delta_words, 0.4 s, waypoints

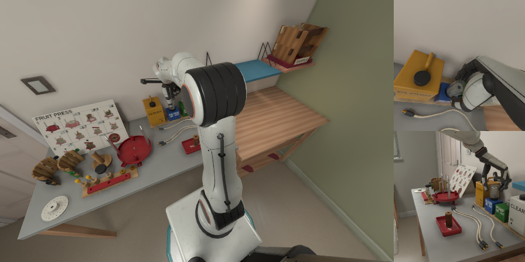R -168 517 700, 1 100 -2, -9 2 100, 55, tips 21 28 176, 34 104 178, 9 106 178, -14 58 89, -30 55 81. Camera 666, 0 76 65, 100 0 0

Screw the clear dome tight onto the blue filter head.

R right 1 up 1 away 1 ccw 21 tipleft 1 open 1t500500500i500500500m500501500r500500504l500500503
